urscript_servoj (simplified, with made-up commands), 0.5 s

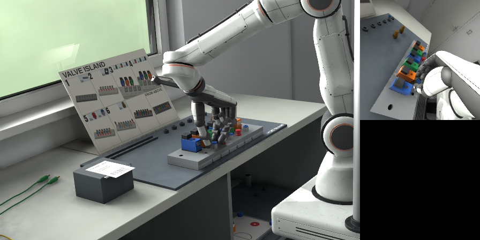R joints -25 3 116 -62 101 98, 456 46 66, -3 -1 -100, -8 -100 1, 22, tips 21 45 177, 34 87 178, 9 90 178, -14 57 93, -30 55 83. Torso joints 403. Base. Camera -564 1422 656, 61 -74 -29, -78 -62 -8
servoj([-0.4328, 0.0513, 2.0333, -1.0908, 1.7610, 1.7057])
rq_move(214)
set_thumb([0.021, 0.045, 0.177])
set_index([0.034, 0.087, 0.178])
set_middle([0.009, 0.090, 0.178])
set_ring([-0.014, 0.057, 0.093])
set_little([-0.030, 0.055, 0.083])
set_torso([0.403])
set_base([0.000, 0.000, 0.0000])

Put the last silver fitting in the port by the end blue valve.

servoj([-0.3380, 0.0139, 1.9470, -1.1589, 1.7632, 1.4824])
rq_move(204)
set_thumb([0.021, 0.042, 0.177])
set_index([0.034, 0.090, 0.178])
set_middle([0.009, 0.091, 0.178])
set_little([-0.030, 0.055, 0.084])
set_base([0.000, 0.000, -0.0001])
